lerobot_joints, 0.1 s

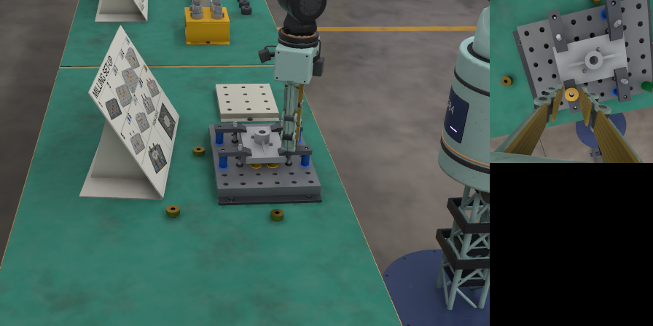R joints -16 40 128 0 12 36, 606 161 99, 0 0 -100, -35 -94 0, 38. Torso joints 221. Camera 902 1644 904, -11 -86 -50, -99 11 3
{"j1.pos": -15.6, "j2.pos": 40.2, "j3.pos": 127.6, "j4.pos": 0.1, "j5.pos": 12.0, "j6.pos": 36.0, "grip.pos": 21, "t1.pos": 221.0}

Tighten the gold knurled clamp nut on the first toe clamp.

{"j1.pos": -15.5, "j2.pos": 40.2, "j3.pos": 127.6, "j4.pos": 0.2, "j5.pos": 12.1, "j6.pos": 16.3, "grip.pos": 21, "t1.pos": 221.0}
